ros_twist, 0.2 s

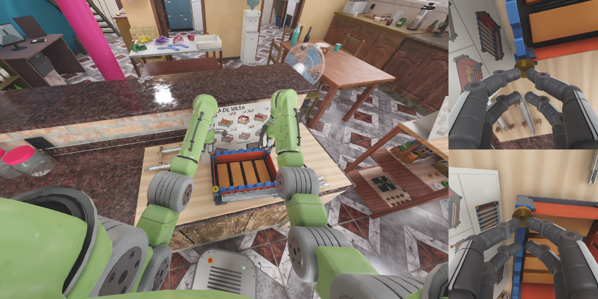R 629 -112 1089, -3 4 -100, -92 -40 1, 5, tips 18 -11 147, 18 11 147, -18 10 147, -18 -10 147. L 550 173 1091, 0 5 -100, -100 -8 0, 5, tips 18 11 147, 18 -11 146, -18 -11 146, -18 10 147. Base. Camera 110 13 1664, 62 11 -78, 17 -99 0

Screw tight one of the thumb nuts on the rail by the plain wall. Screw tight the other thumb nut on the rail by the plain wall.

right_twist: {linear: {x: -0.033, y: -0.034, z: -0.003}, angular: {x: -0.02, y: -0.01, z: 2.23}}
right_gripper: {position: 0.006}
right_thumb: {thumb_x: 0.000, thumb_y: 0.000, thumb_z: 0.000}
right_index: {index_x: 0.000, index_y: 0.000, index_z: 0.000}
right_middle: {middle_x: 0.000, middle_y: 0.000, middle_z: 0.000}
right_ring: {ring_x: 0.000, ring_y: 0.000, ring_z: 0.000}
left_twist: {linear: {x: -0.045, y: -0.015, z: -0.002}, angular: {x: 0.01, y: 0.00, z: 2.22}}
left_gripper: {position: 0.005}
left_thumb: {thumb_x: 0.000, thumb_y: 0.000, thumb_z: 0.000}
left_index: {index_x: 0.000, index_y: 0.000, index_z: 0.000}
left_middle: {middle_x: 0.000, middle_y: 0.000, middle_z: 0.000}
left_ring: {ring_x: 0.000, ring_y: 0.000, ring_z: 0.000}
cmd_vel: {linear: {x: 0.000, y: 0.000}, angular: {z: 0.00}}
